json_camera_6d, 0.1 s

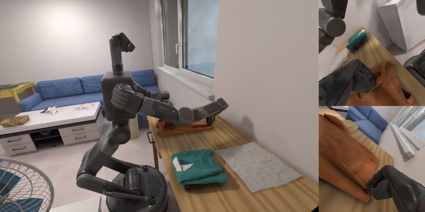R 371 129 1088, 7 91 42, -16 -40 90, 0, tips 13 37 125, 22 48 125, 2 47 125, -12 47 121, -27 49 109. L 57 139 1075, 7 92 39, -23 -36 90, 0, tips 14 -39 125, 21 -51 126, 5 -50 125, -13 -47 121, -27 -49 109. Base. Camera 1362, -7 -92 -39
{"right": {"position": [0.371, 0.129, 1.088], "rotation": [-0.986, 0.124, -0.115, -0.155, -0.403, 0.902], "gripper": 0.000, "thumb": [0.013, 0.037, 0.125], "index": [0.022, 0.048, 0.125], "middle": [0.002, 0.047, 0.125], "ring": [-0.012, 0.047, 0.121], "little": [-0.027, 0.049, 0.109]}, "left": {"position": [0.057, 0.139, 1.075], "rotation": [-0.972, 0.153, -0.180, -0.225, -0.364, 0.904], "gripper": 0.000, "thumb": [0.014, -0.039, 0.125], "index": [0.021, -0.051, 0.126], "middle": [0.005, -0.050, 0.125], "ring": [-0.013, -0.047, 0.121], "little": [-0.027, -0.049, 0.109]}, "base": [0.000, 0.000, 0.000]}

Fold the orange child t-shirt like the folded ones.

{"right": {"position": [0.371, 0.131, 1.092], "rotation": [-0.986, 0.124, -0.115, -0.156, -0.403, 0.902], "gripper": 0.000, "thumb": [0.018, 0.071, 0.109], "index": [0.019, 0.031, 0.116], "middle": [0.005, 0.039, 0.120], "ring": [-0.012, 0.046, 0.121], "little": [-0.027, 0.049, 0.109]}, "left": {"position": [0.057, 0.145, 1.084], "rotation": [-0.970, 0.154, -0.187, -0.232, -0.362, 0.903], "gripper": 0.000, "thumb": [0.019, -0.072, 0.108], "index": [0.019, -0.031, 0.116], "middle": [0.005, -0.041, 0.120], "ring": [-0.013, -0.047, 0.121], "little": [-0.027, -0.049, 0.109]}, "base": [0.000, 0.000, 0.000]}
